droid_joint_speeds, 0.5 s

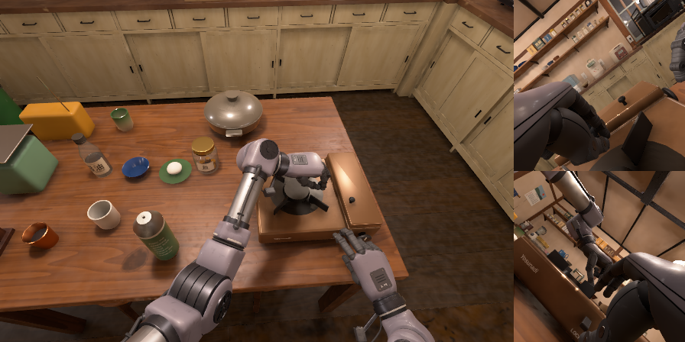R joints -7 2 121 61 -39 -61, 520 -134 790, 73 37 -58, 42 43 80, 59, tips 15 10 124, 24 83 125, 5 84 125, -11 40 66, -27 38 60. L joints 48 -14 61 49 -76 -62, 672 -55 824, 16 -47 -87, -27 82 -50, 0, tips 15 -41 123, 21 -51 125, 5 -49 124, -11 -40 60, -27 -38 55. Torso joints 619. Base. Head 14 52. Camera 233 19 1406, 60 15 -78, 25 -97 0

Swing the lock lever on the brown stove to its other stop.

[0.16, -0.02, -0.30, 0.31, 0.09, -0.34, 0.39, 0.000, 0.000, 0.000, 0.000, 0.000, 0.000, 0.000, 0.000, 0.000, 0.000, 0.000, 0.000, 0.000, 0.000, 0.000, -0.03, 0.01, -0.07, 0.03, 0.05, -0.09, 1.00, 0.000, 0.000, 0.000, 0.000, 0.000, 0.000, 0.000, 0.000, 0.000, 0.000, -0.001, 0.002, 0.000, 0.000, 0.000, 0.000, 0.000, 0.000, 0.000, 0.00, 0.00]
